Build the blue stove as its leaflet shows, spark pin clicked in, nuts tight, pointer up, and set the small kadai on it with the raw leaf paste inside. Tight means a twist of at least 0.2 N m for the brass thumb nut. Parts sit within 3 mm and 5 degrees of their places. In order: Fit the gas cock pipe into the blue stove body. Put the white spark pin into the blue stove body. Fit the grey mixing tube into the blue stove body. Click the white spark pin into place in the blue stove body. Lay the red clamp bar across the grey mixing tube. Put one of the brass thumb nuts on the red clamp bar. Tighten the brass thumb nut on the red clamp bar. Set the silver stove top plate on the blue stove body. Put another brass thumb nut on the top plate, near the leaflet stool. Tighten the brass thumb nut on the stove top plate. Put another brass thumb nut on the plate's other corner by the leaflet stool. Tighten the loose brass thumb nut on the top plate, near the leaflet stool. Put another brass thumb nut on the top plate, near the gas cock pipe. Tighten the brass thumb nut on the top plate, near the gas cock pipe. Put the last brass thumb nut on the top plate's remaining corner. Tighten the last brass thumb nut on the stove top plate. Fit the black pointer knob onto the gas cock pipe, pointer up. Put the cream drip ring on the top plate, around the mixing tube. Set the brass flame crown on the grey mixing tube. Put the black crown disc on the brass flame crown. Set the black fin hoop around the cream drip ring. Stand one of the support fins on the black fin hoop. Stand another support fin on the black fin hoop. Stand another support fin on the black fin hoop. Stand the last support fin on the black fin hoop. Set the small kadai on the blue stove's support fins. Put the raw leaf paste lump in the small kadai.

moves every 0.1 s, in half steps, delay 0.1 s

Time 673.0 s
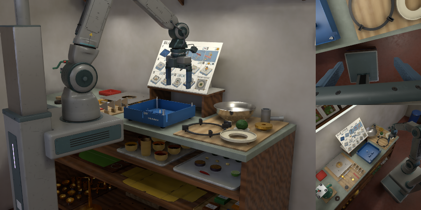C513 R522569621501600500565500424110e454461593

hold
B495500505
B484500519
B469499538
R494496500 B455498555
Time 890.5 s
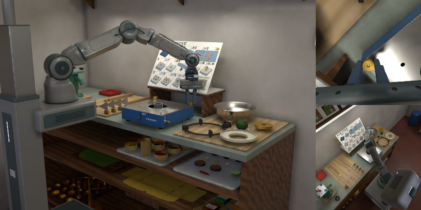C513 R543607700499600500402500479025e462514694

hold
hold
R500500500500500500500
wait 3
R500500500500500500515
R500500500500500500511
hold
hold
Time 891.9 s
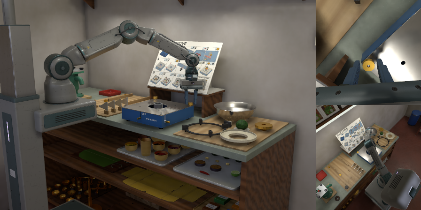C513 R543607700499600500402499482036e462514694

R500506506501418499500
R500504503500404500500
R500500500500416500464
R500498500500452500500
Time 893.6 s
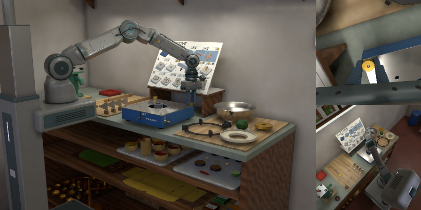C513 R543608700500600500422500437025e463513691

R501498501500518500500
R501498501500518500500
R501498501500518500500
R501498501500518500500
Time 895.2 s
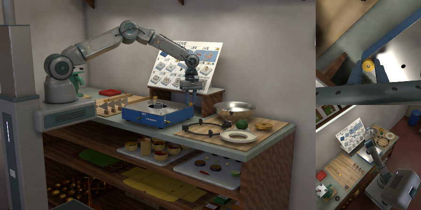C513 R543608700500600501404500472025e462514694

hold
hold
R500500500500492500500
R499500501500452500500
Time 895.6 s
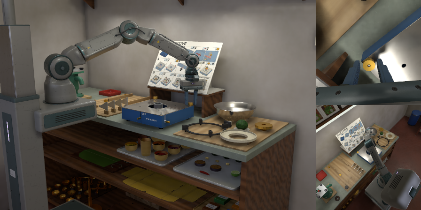C513 R543608701500600501404500472036e462514694

R499500501500408500500
R500500500500384500500
R500500500501378499500
R500500500501378499500
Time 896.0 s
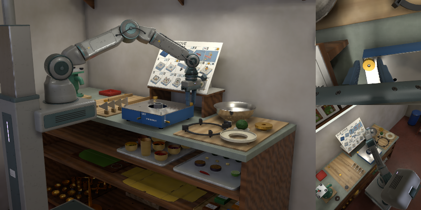C513 R543608701500600500440500420036e464513691

R499500501500378500500
R500500500500378500500
R500498500501378501500
R500498500503380500500
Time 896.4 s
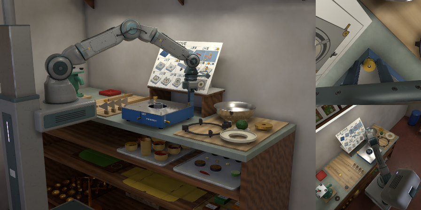C513 R543608701500600500523500403036e465511685

R500500500501380499500
R499500501501378499500
R499500501500386500464
R500500500500426500500
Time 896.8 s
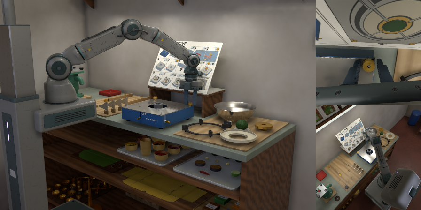C513 R543608701500600501589500455036e467510678

R500500500
hold
hold
hold
R500500500500522500500
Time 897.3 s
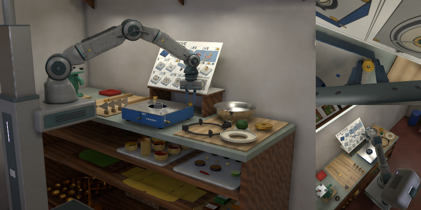C513 R543608701500600500597500475024e468510676

R500500500500542500500
R500500500500552500500
R500500500500552500500
R499500501500552500500
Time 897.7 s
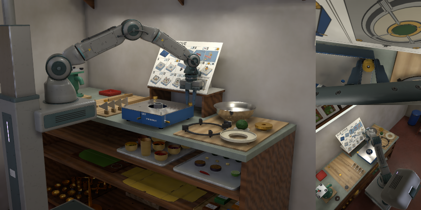C513 R543608701500600501586500449024e467510678

R497500500499552501500
R497500500499554501500
R497500500500554500500
R497500500500552500500
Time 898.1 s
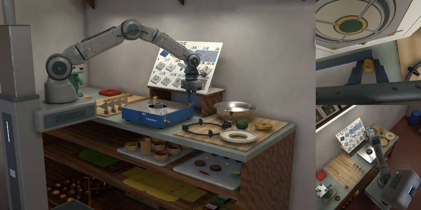C513 R543608701500600501561500421024e467510680

R497500500499552501500
R497500500499552501500
R497500500499552501500
R496500502500552500500
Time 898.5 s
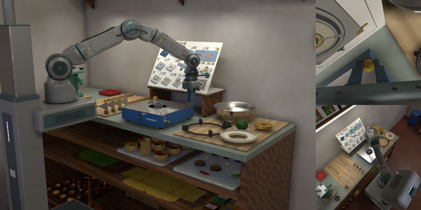C513 R543608700500600501527500404024e466511683

R497500503499552501500
R497500503499554501500
R497500503500554500500
R497500503500554500500
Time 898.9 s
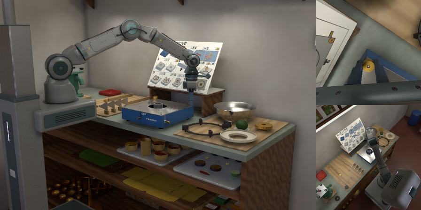C513 R543608700500600500490500400025e465511685

R500500500500488500500
hold
hold
hold
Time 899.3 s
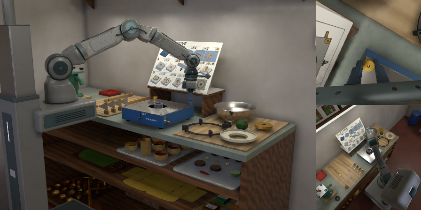C513 R543608700500600500490500400025e465511686

hold
R501500501500514500500
R501500501500530500500
R500500500500538500500
R499500501500540500500
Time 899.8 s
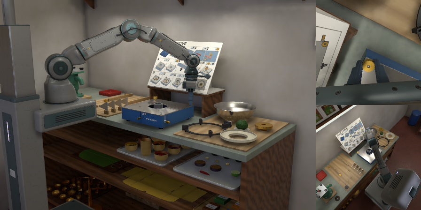C513 R543608700500600500481500402025e465512686

R499500501500540500500
R499500501500540500500
R499500501500536500500
R500500500500530500500
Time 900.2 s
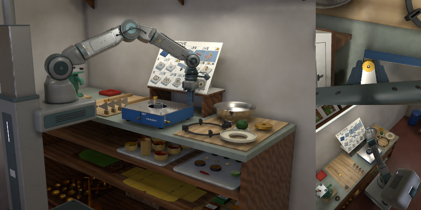C513 R543608700500600500454500411025e464512688

R501500501500518500500
hold
hold
R500500503500500500515
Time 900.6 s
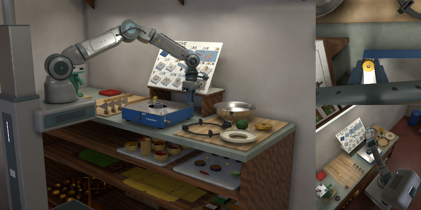C513 R543608700500600500442500418023e464512689

hold
hold
R500498497
R500494497
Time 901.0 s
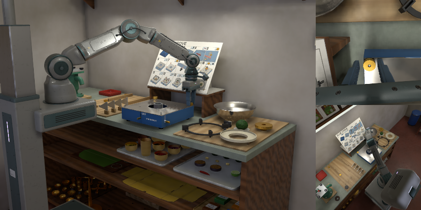C513 R543608701500600500443500418038e464512689

R499466499
R490440507500496500503
R455448535500484500500
R415478565500472500500
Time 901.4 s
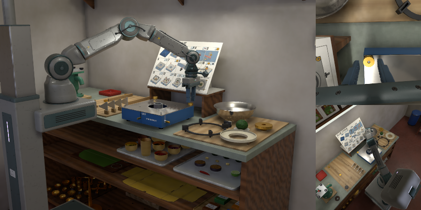C513 R542602701500600500443500418041e462509689

R391498582500466500500
R386502585500464500500
R387502583500462500500
R387504583499462501500
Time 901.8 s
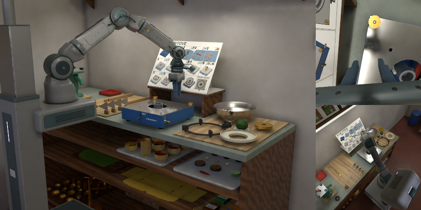C513 R523599716500600500463500407041e449496696

R387504583499462501500
R389504584500462500500
R387502586500462500500
R387502583499464501500
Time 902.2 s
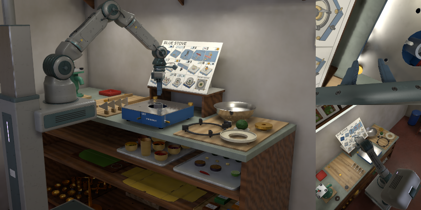C513 R499600734501600500490500401041e437488702

R387504583500464503500
R389504584501462501500
R389504584500462500500
R389504584500464500500
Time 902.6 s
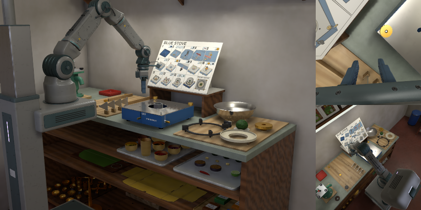C513 R476601751500600500516500401041e425484708

R389504584500464500500
R390504583500462500500
R389504584500462500500
R389504584501464501500
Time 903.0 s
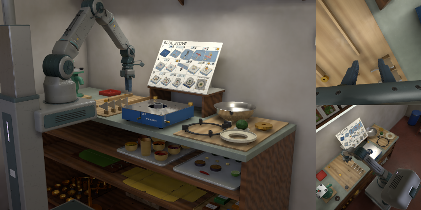C513 R453602769501600500542500409041e415485714

R387504583501464501500
R390506583500462500500
R394514582500464500500
R405526573500468500500
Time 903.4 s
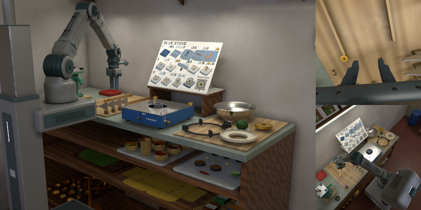C513 R429602786500600500565500424041e405489722

R439544547500480500500
R469552520500490500500
R493538504
R499514501501500501500
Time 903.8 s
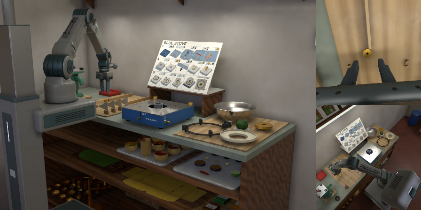C513 R415611797501600499576499435041e400497730

hold
hold
R503498500
hold
R503498500
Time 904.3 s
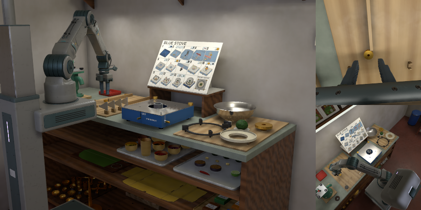C513 R415612797500600500576500435041e401498731

R503498500
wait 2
R501500499
hold
R501516501
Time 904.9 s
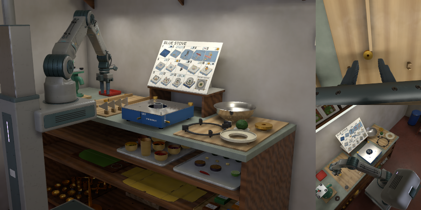C513 R416612797500600500576500435041e401498730

R502542504
R503558503
R501552501
R500536500
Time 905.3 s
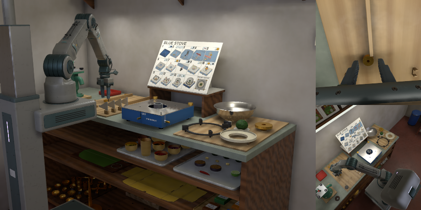C513 R416621798500600499576500435041e401502733

R500522500
R500514500
hold
R500500500
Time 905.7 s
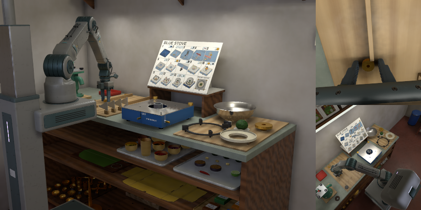C513 R416625798500600500576500435041e402506735

R500498500500500500460
R500498500500500500460
R500500500500500500462
hold
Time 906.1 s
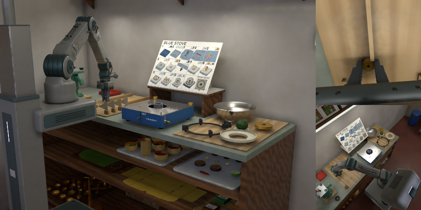C513 R416625798500600500576500435024e402506735

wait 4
R499502499
hold
hold
R499468499
R500434494500498500500
R511414471500482500500
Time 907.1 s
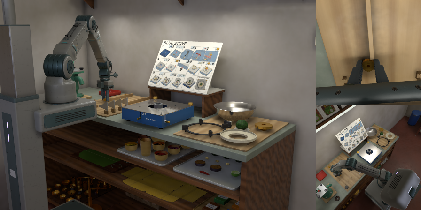C513 R416621798500600500576500435024e402505735

R523422439500462500500
R535446406500440500500
R541470385499424501500
R544484373499418501500
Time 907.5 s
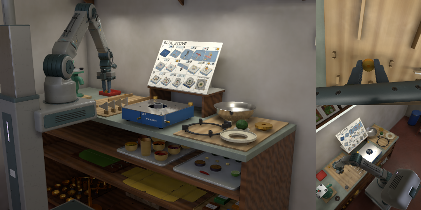C513 R421607783501600500593500462024e405489723

R545486372499416501500
R545484369499416501500
R545486372499416501500
R547486373500418500500
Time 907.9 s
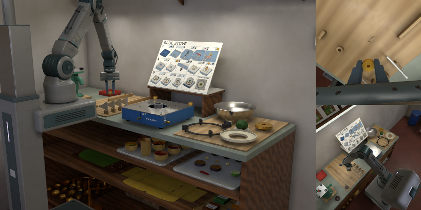C513 R431604757500600500598500521024e416478706

R547486373500418500500
R545486372500416500500
R544486373499416501500
R544486373499416501500
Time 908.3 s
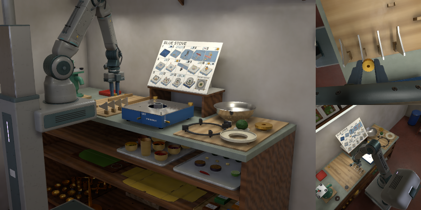C513 R440602730500600500568499573024e423470687

R547486373500416500500
R547486373500416500500
R544488379500422500500
R532504409500440500500
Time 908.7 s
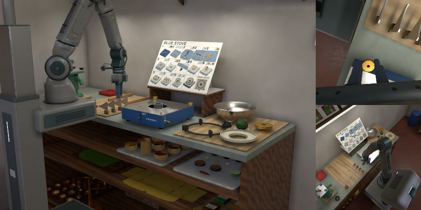C513 R450599704500600500515500599024e425466666

R520518444500462500500
R508518477499482501500
hold
hold
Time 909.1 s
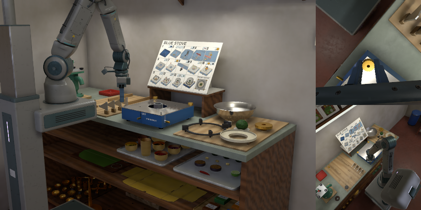C513 R453601693500600500492500600024e428466657

hold
R511504500
R521508498
R521514498
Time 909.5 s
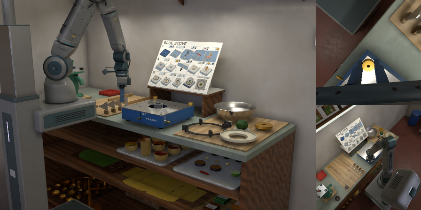C513 R455602693500600500492500600024e429467657

R516514501
R507514501
R503510500
R500510500
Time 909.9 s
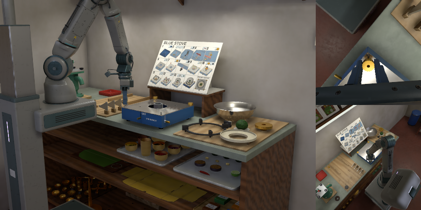C513 R458605693500600500492500600024e433469658

R500508500
R500506500
hold
hold
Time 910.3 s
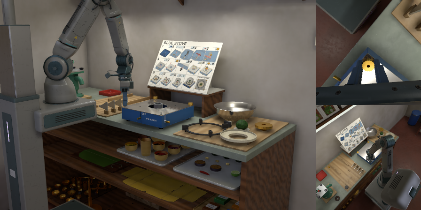C513 R457606693499600500492500600024e434470659

hold
R500506500499546499500
R500510500499592499500
R501508501499614499500
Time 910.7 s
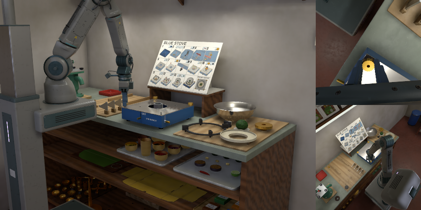C513 R457607693500600500513500599024e434470660

R501504499499616499500
R501502499499616499500
R501500499499616499500
R503500500499616499500
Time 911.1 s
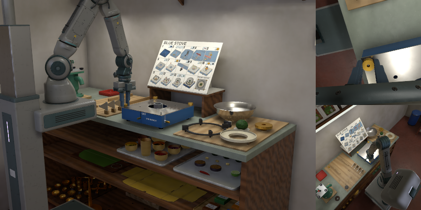C513 R457608693500600500582500557023e431469667

R503500500499616499500
R503500500499616499500
R503500500499616499500
R503500500499616499500
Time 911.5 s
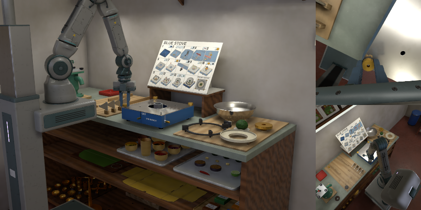C513 R457608693500600500598500478023e428468673

R503500500499616499500
R503500500499616499500
R504500498499616499500
R504500498499616499500
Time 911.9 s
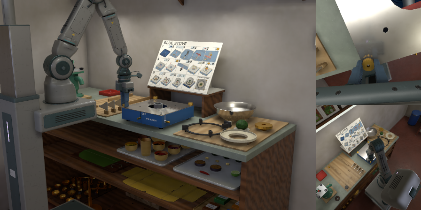C513 R457608693500600500549500413023e424469679

R504500498499616499500
R504500498499616499500
R503500497499616499500
R503500497499616499500
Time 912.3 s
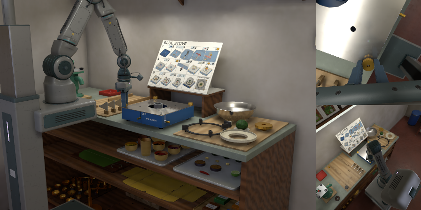C513 R457608693500600501469501405023e421469685

R503500497497616500500
R503500497497618500500
R504500496497618500500
R504500496499616499500e476516549
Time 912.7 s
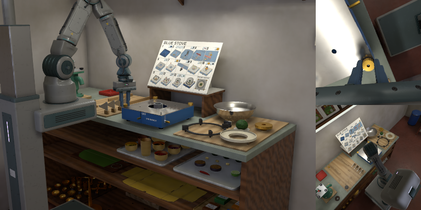C513 R457608693500600501408500460023e417471692

R504500496499616499500
R504500496497616500500
R504500496497608500515
R503500497497570500513
